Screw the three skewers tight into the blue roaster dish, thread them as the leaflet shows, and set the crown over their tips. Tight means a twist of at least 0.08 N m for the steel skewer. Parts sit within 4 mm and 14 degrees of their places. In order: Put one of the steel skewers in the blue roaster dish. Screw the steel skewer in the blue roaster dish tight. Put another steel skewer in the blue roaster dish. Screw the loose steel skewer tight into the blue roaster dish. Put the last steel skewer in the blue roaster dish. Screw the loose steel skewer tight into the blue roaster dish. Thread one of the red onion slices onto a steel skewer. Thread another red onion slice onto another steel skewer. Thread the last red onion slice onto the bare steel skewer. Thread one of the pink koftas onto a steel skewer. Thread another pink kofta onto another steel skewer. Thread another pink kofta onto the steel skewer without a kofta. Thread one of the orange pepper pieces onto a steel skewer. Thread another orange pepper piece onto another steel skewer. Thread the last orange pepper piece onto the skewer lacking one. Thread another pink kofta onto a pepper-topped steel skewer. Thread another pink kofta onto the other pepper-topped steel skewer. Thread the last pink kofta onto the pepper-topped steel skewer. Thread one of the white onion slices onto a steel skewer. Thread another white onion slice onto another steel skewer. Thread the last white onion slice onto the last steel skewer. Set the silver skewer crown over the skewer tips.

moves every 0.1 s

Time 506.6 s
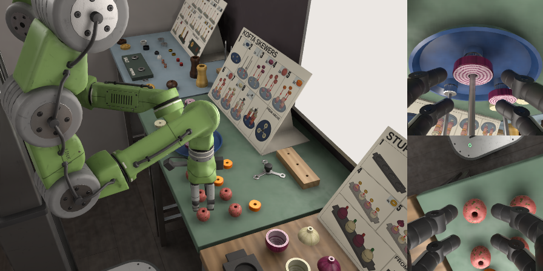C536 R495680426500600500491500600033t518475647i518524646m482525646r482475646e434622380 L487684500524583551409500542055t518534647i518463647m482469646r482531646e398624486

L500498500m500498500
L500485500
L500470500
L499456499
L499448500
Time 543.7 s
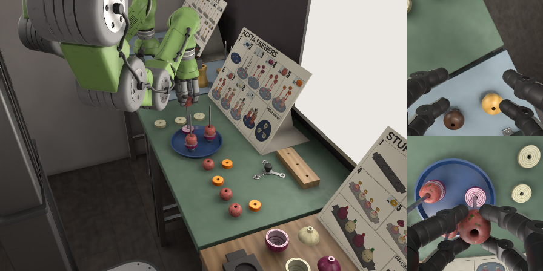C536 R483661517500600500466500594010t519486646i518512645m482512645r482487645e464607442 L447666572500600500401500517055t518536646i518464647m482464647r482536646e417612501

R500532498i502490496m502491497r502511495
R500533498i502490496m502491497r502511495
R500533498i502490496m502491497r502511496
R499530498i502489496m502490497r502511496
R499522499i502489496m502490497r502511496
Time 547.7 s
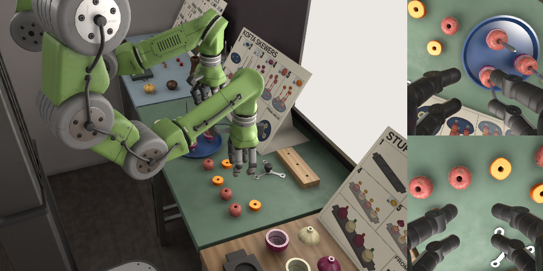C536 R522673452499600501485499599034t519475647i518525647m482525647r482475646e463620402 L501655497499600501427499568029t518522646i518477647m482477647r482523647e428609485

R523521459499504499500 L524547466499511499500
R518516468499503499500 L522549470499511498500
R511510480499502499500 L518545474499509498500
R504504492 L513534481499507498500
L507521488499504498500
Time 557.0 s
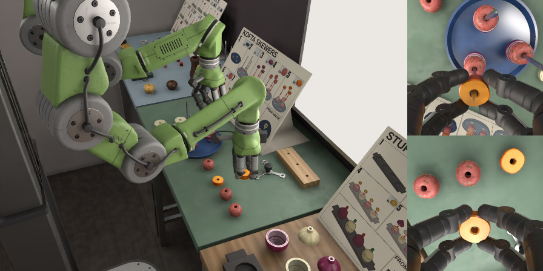C536 R523675450501600500491500600004t519490644i518511645m482509644r482489645e463621402 L501660510501600500423501564015t519516646i518485646m482485646r482513645e428614489

R470471549 L474469536t500514501i500482500m500484500r500518501e492481506
R470471548t500503499e506492521 L465483549t500518501i500479500m500480500r500521501e488486506
R470471549e507491524 L462491555i500485500m500485500r500515501e488490507
R470473548r500510496 L460496556i500493500m500492500r500509501e491494508
R471471549 L461494556i500499500e494492510
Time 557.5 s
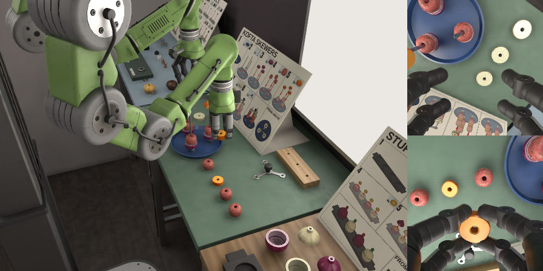C536 R507660476501600499491501600005t519490645i518511645m482509645r482489645e465616414 L485650534501600499423501564056t519535647i518464646m482465646r482534646e423607492

R470475548t499504498 L461496554
R469478550 L462495552502499501500
R469485550 L469495542
R468490551 L477497531
R470496547 L487498517
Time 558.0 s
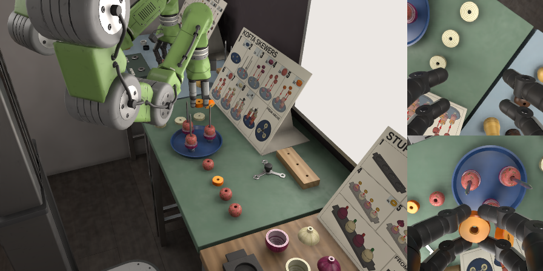C536 R493651500500600499491501600006t519489645i518511645m482510645r482489645e466608433 L469648557500600500423501563056t519536647i518464646m482464646r482536647e422604499

R475500541502500500500
R483506528
R490510515
R495508504
hold
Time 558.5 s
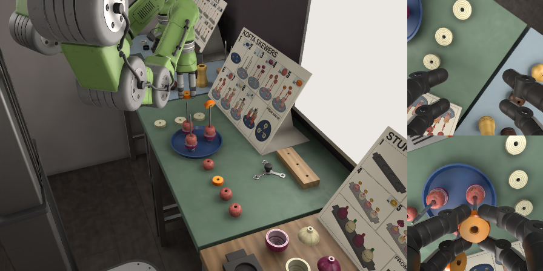C536 R483654517500600500491500600006t519489645i518511645m482510645r482489645e464606443 L467648560500600500423500563056t519536647i518464646m482464646r482536647e422604499

hold
hold
hold
hold
R500499498
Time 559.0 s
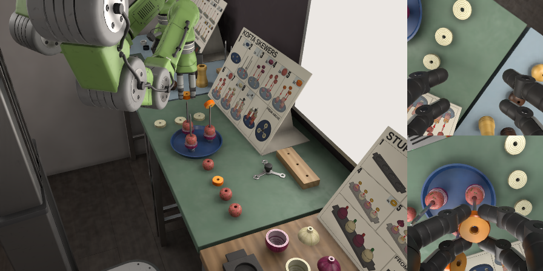C536 R483654517500600500491500600006t519489645i518511645m482510645r482489645e464606443 L467648560500600500423500563056t519536647i518464646m482464646r482536647e422604499

R500499497 L500499498
hold
hold
hold
R499504500
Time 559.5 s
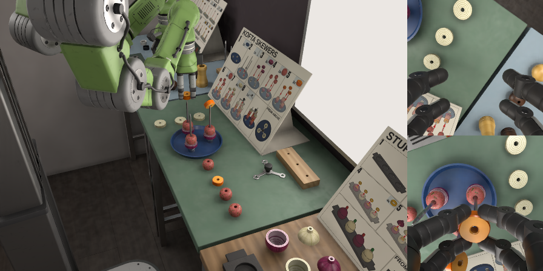C536 R483654516500600501491500600006t519489645i518511645m482510645r482489645e464607442 L467648560500600500423500563056t519536647i518464646m482464646r482536647e422604499

R499509501499500500500
R499513500
R500514499
R500519498
R500525498i501491496m501493497r501510496
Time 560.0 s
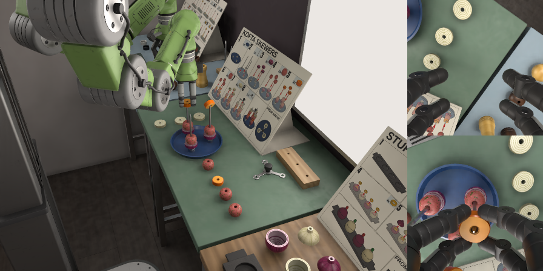C536 R483663517500600499491501600006t519489645i518511645m482510645r482489645e464608443 L467648560500600500423500563056t519536647i518464646m482464646r482536647e422604499

R499531498i501491496m501493497r501510496
R499533499i501491496m501493497r501510496
R499528499i501491496m501493497r501510496
R500520499i501491496m501493497r501510496
R500510499i501491496m501492497r501510496
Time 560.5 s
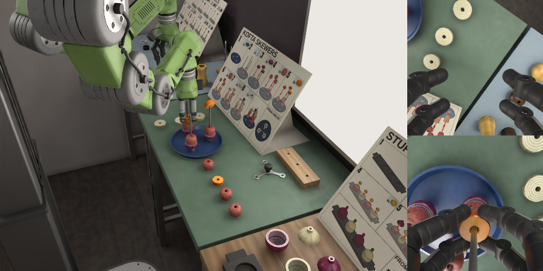C536 R483677517500600499491501600005t519489645i518511645m482510645r482489645e464610442 L467648560500600500423500563056t519536647i518464646m482464646r482536647e422604499

Ri501491496m501492497r501510496
Ri502491496m502492497r502510496
Ri502491496m502493497r502510496
Rt499504498i501493497m501494498r501507497 Lt500497500i500503500m500502500r500497500
Rt500501499i500498499m500498499r500503499 Lt500492500i500508500m500508500r500491500
R500500499t500499500i500501500m500501500r500499500 Lt500488500i500512500m500511500r500488500
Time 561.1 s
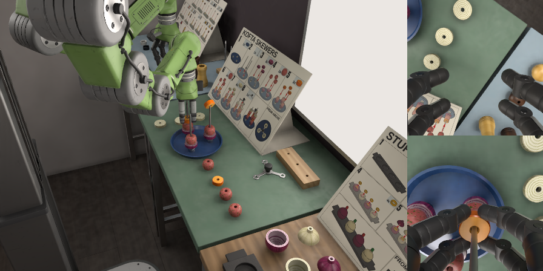C536 R483677517500600500491500600006t519489645i518511645m482510645r482489645e464611442 L467648560500600500423500563053t519534647i518465646m482465646r482535647e422604499

Rt500499500i500501500m500501500r500499500 Lt500493500i500508500m500508500r500493500
Rt500498500i500502500m500502500r500498500 Lt500496499i500506499m500506499r500494498
Rt500497500i500502500m500502500r500498500 Lt500498500i500501500m500501500r500498500
Rt500494500i500506500m500507500r500494500 Lt500499500i500501500r500498500
Rt499486501i500515501m500515501r500486501 Lt500496499i500505499m500505499r500494499
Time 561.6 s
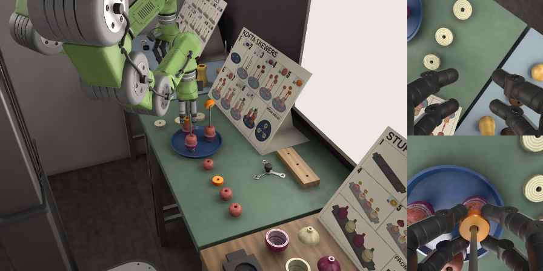C536 R483677517500600500491500600014t519485645i518515645m482514645r482485646e464611442 L467648560500600500423500563033t519524646i518475646m482474646r482524646e422604499

Rt499483502i500519501m500519502r500482501 Lt500499500i500501500m500501500r500499500
Rt499484501i500518501m500518501r500482501 Lt500499500i500501500m500501500r500498500
Lt500496499i500505499m500505499r500495499
Rt500495500r500494500 Lt499500500i500500501m500500501r500499500
Ri500502500m500503500 Lt500497499i500505499m500505499r500495499
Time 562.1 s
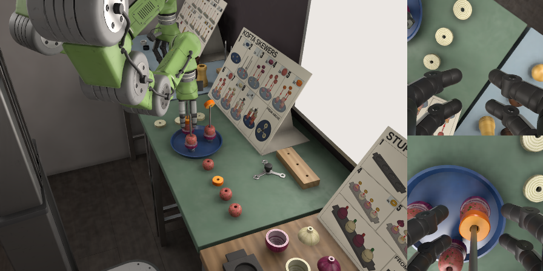C536 R483677517500600500491500600054t518465646i518535647m482535646r482465647e464611442 L467648560500600500423500563025t519520646i518479645m482479645r482519646e422604499

Lt500502501i500498501m500499501r500504501
R499497498 Lm500499501
R499485498
R499470499
R500455499
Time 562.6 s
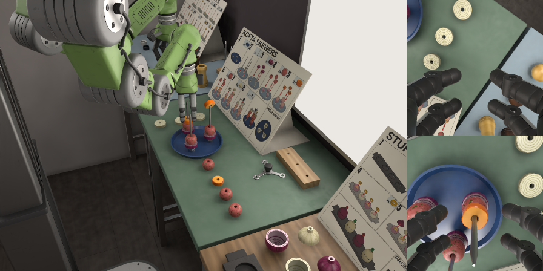C536 R483669517500600500491500600055t518464647i518536647m482536646r482464647e464610442 L467648560500600500423500563028t518522646i518478646m482478647r482522646e422604499

R501450495
R510458482
R519472466 L501499496500501500500
R526488453 L505499485500506500500
R530500446 L510499471500511500500
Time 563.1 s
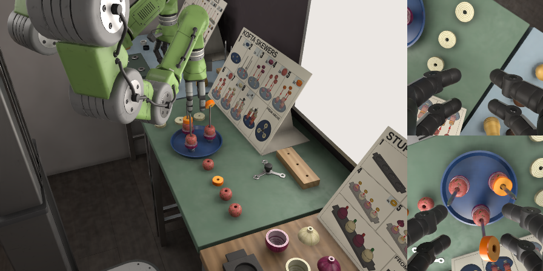C536 R492654502500600501491499600055t518464647i518536647m482536646r482464647e465611434 L468648556500600500426500568029t518522646i518478646m482478647r482523646e422604498

R532506443 L516499456500517500500
R532507443 L520498446500521500500
R531507444 L522499441500523500500
R531507445 L522500441499523499500
R532507445e497502470 L522500440499524499500
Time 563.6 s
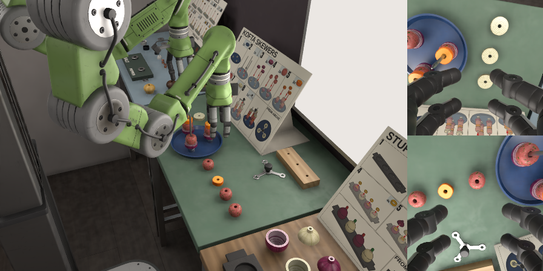C536 R508658473500600501491499600055t518464647i518536647m482536646r482464647e466616414 L479648528500600501457499590029t519522646i518478646m482478647r482523646e417605488

R532508444e496500473 L523500440499524500500
R532508444 L523500440499524500500
R532507444 L523501440499524500500
R532507445500500500500 L522506441499524499500
R532507444 L522513442498525499500
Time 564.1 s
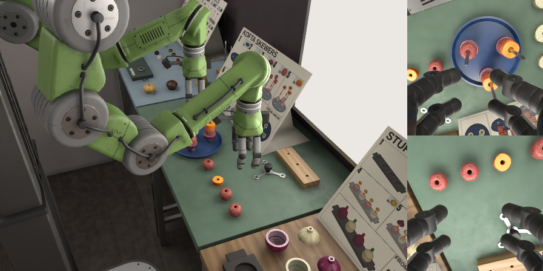C536 R526661445499600501491499600055t518464647i518536647m482536646r482464647e464617403 L491650497500600501500499600029t519522646i518478646m482478647r482523646e417606485

R531507444 L521522445498526500500
R531507445 L520530449499525500500
R531507446 L518538453499524499500
R530506448 L516542456499524499500
R523505457 L515543459499524499500
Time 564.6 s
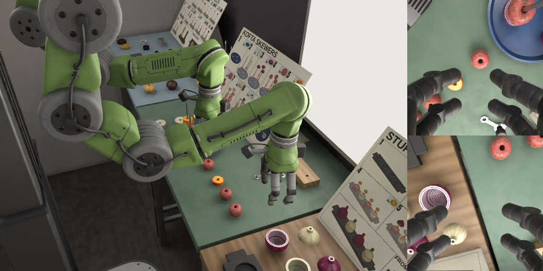C536 R542665417499600501491499600055t518464647i518536647m482536646r482464647e468617398 L501668472499600501544499590029t519522646i518478646m482478647r482523646e425612482

R516503469 L514542462499522499500
R508501484 L511534469498518499500
L508524478498513498500
R499499500 L504512489499507498500
L501504497
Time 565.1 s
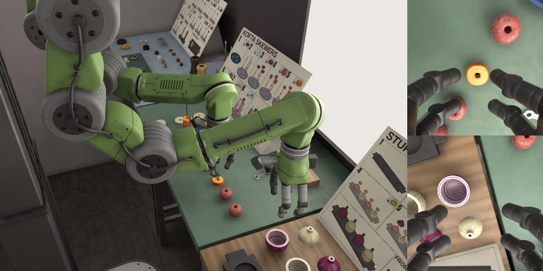C536 R545666411499600501491499600055t518464647i518536647m482536646r482464647e471617397 L506681460500600501564500576029t519522646i518478646m482478647r482523646e431616478

hold
hold
hold
hold
R499499501 L499499501
R498499502 L499500502
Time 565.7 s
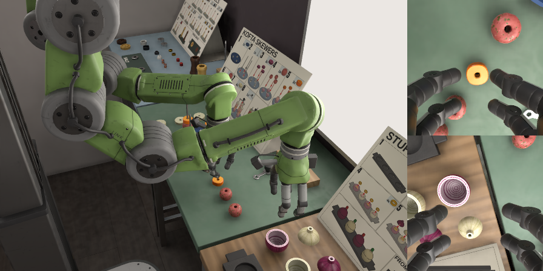C536 R545666411500600501491499600055t518464647i518536647m482536646r482464647e471617397 L506681460500600500564500576029t519522646i518478646m482478647r482523646e431616478

hold
hold
hold
L499509500
L500519500
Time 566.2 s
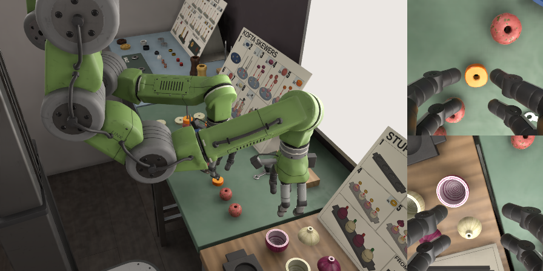C536 R545666412500600501491499600055t518464647i518536647m482536646r482464647e470617397 L506683460500600500564500577029t519522646i518478646m482478647r482523646e431616478

L500524501500499501500
L501521501
L500517500
L499513500
L499507500
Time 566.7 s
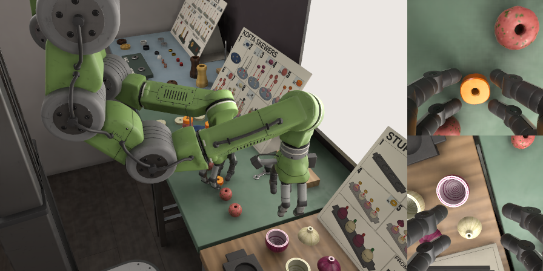C536 R545666412500600501491499600055t518464647i518536647m482536646r482464647e470617397 L507694460499600500564500577029t519522646i518478646m482478647r482523646e433618478

hold
L498500501
hold
Lt500497500i500502500m500503500r500498500
Lt500492500i500508500m500509500r500492500
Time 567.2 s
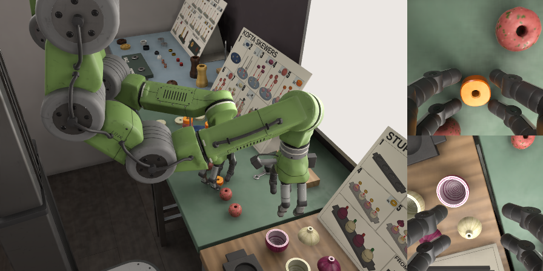C536 R545666412500600501491499600055t518464647i518536647m482536646r482464647e470617397 L507694460499600500564500577027t519521647i518478646m482478647r482522646e433618478

Lt500489500i500512500m500512500r500488500
Lt500498499i500504499m500505499r500496499
Lt500494498i500509497m500510497r500490497
Lt500491496i500512494m500513494r500488494
Lt500492498i500510497m500511496r500490497
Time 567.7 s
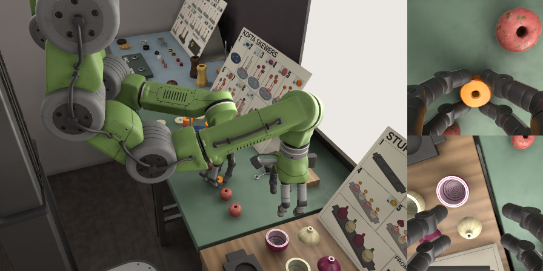C536 R545666412500600501491499600055t518464647i518536647m482536646r482464647e470617397 L507694460499600500564500577007t519512645i518489644m482489645r482511645e433618478

Lt500496499i500505499m500506498r500494499
Li500505499m500506498r500494499
Li500506498r500494498
Lt499496498m500507497
L499497500t499495498r500493497
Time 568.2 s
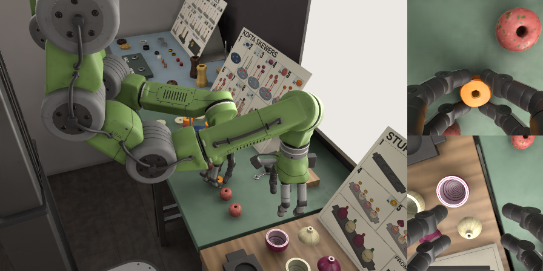C536 R545666412500600501491499600055t518464647i518536647m482536646r482464647e470617397 L507694460499600500564500577007t519512646i518489645m482489646r482512646e433618478

L499487501i500507497m500508497
L498475503t500495498
L494464509500498499500t500494498i500508497m500509497r500492497
L489459516500496500500t500493497i500509496m500510496r500491496
L485456524500494500500
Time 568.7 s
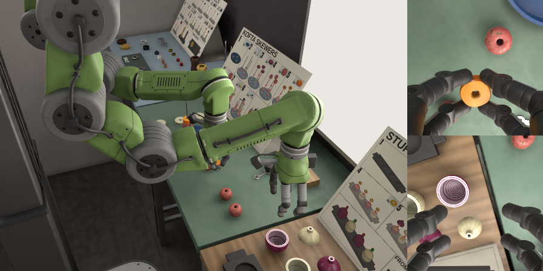C536 R545666412500600501491499600055t518464647i518536647m482536646r482464647e470617397 L504678465501600500561500579007t519512646i518489645m482489646r482511645e429616479

L482456531500493501500
L479456535500493501500
L479457536500492501500
L479460537501491501500
L478464538501492501500
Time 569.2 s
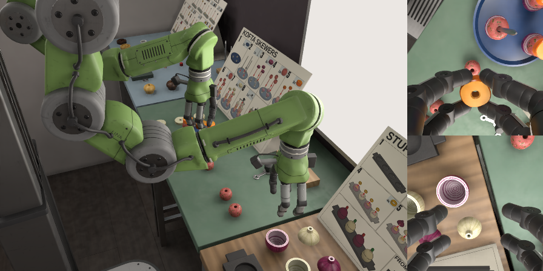C536 R545666412500600501491499600055t518464647i518536647m482536646r482464647e471617397 L494656483501600499549500587006t519512645i518489645m482489646r482511645e419610483

L477475538501493501500
L479489536500494501500e485489501
L484502527500496501500
L490509516501498501500
L495508506
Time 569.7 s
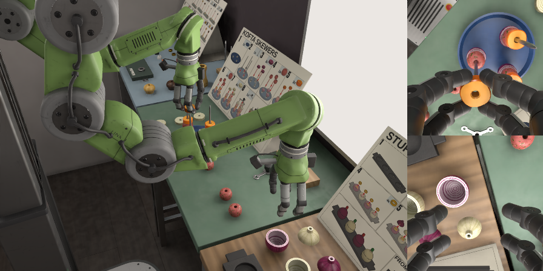C536 R545666412500600501491499600055t518464647i518536647m482536646r482464647e471617397 L486654497501600499542500591006t519512645i518489645m482489646r482511645e412607484

hold
hold
hold
hold
hold
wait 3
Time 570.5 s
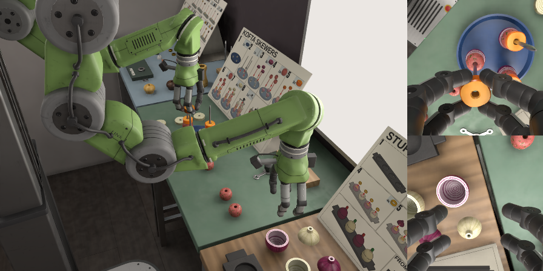C536 R545666412500600501491499600055t518464647i518536647m482536646r482464647e471617397 L486654497500600500542500591006t519512645i518489645m482489646r482511645e411607483

L499505499
L499510499500499500500
L499512499
L499514500
L499520500
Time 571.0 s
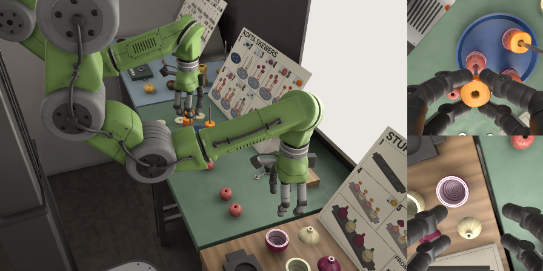C536 R545666412500600501491499600055t518464647i518536647m482536646r482464647e471617397 L486659497500600500541500591006t519512645i518489645m482489646r482511645e411609483

L499527500
L499532500
L499532500
L499526500
L499519500
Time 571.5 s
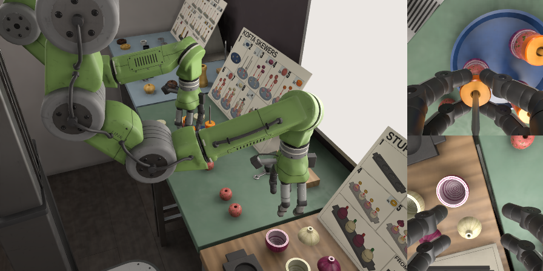C536 R545666412500600501491499600055t518464647i518536647m482536646r482464647e471617397 L486675497500600500541500591006t519512645i518489645m482489646r482511645e410615483

L499509500
L498503500
hold
hold
R490503509500506500500t500503500i500497500m500497500r500503500 Lt500495498i500507497m500507497r500493497
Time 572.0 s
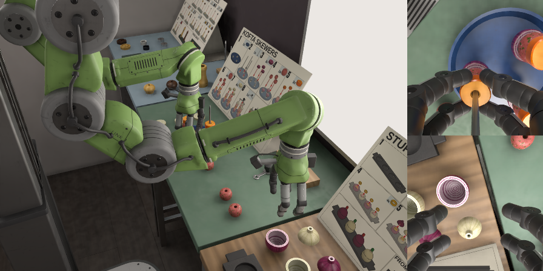C536 R545666412500600501491499600055t518464647i518536647m482536646r482464647e471617397 L486677497500600500541500591006t519512645i518489645m482489646r482511645e410616483

R480507519500513500500t500508500i500492500m500492500r500508500 L499498500t500498499i500502499m500503499r500498499
R470512529500520500500t500502500i500498500m500498500r500502500 L499486500t500501500i500499500m500499500r500501500
R464514535500524499500t500505499i500492499m500492499r500508499 L499471500i500499500r500501500
R459517539500526500500t500504500i500497500m500497500r500503500 L499456500t500502500i500498500m500498500r500502500
R458517540500527500500i500495500m500495500r500505500 L499449503t500503500i500498500m500498500r500502500
